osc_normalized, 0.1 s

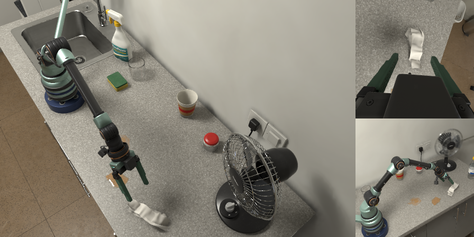R 447 -448 117, 38 -38 -84, -46 -87 19, 74. Camera 633 -862 1081, -7 60 -79, 99 14 1

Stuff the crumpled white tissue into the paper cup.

[0.003, -0.001, -0.007, 0.006, -0.004, -0.003, -0.85]
